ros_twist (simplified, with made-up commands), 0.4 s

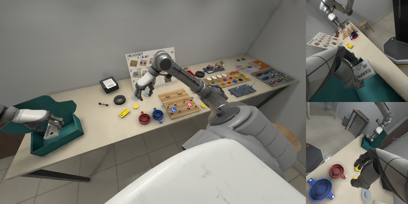R 502 -249 173, 0 0 -100, 13 99 0, 41, tips 14 22 134, 26 80 136, 7 79 135, -11 44 72. L 620 256 124, -2 -3 -100, 22 97 -3, 49, tips 12 -12 134, 26 -77 136, 7 -78 136, -11 -47 60. Base. Camera 120 -44 628, 53 -36 -76, -56 -83 0

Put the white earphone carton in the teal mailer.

right_twist: {linear: {x: 0.000, y: 0.001, z: 0.000}, angular: {x: 0.00, y: 0.00, z: 0.00}}
right_gripper: {position: 0.042}
right_thumb: {thumb_x: 0.000, thumb_y: 0.000, thumb_z: 0.000}
right_index: {index_x: 0.000, index_y: 0.000, index_z: 0.000}
right_middle: {middle_x: 0.000, middle_y: 0.000, middle_z: 0.000}
right_ring: {ring_x: 0.000, ring_y: 0.000, ring_z: 0.000}
left_twist: {linear: {x: 0.059, y: 0.122, z: -0.025}, angular: {x: 0.00, y: -0.01, z: 0.58}}
left_gripper: {position: 0.035}
left_thumb: {thumb_x: 0.000, thumb_y: 0.000, thumb_z: 0.000}
left_index: {index_x: 0.000, index_y: 0.000, index_z: 0.000}
left_middle: {middle_x: 0.000, middle_y: 0.000, middle_z: 0.000}
left_ring: {ring_x: 0.000, ring_y: 0.000, ring_z: 0.000}
cmd_vel: {linear: {x: 0.000, y: 0.000}, angular: {z: 0.000}}
